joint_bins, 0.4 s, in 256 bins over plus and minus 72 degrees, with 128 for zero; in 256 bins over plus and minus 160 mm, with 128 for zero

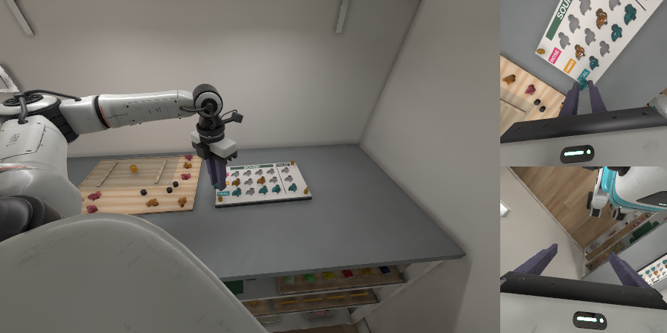R joints -8 136 51 107 -34 102 -130, 293 -231 383, 0 0 -100, 0 100 0, 128. L joints 95 83 -95 113 -89 91 33, 374 418 77, -1 0 -100, 6 -100 0, 23. Torso joints 326. Base. Head 43 39. Camera 133 58 487, 57 53 -63, 68 -73 0

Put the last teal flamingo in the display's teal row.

128 128 128 127 128 128 128 255 131 103 120 112 130 122 142 1 127 128 128 128 128 128
